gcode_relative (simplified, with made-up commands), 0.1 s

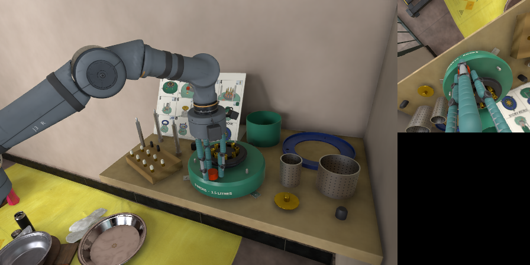R 632 -269 85, -1 0 -100, -20 98 0, 39. Base. Camera 123 -539 523, 76 45 -46, 46 -88 -11

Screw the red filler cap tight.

G91 G1 X0.8 Y0.6 Z5.2 A0.4 B0.3 C5.0 S38.5
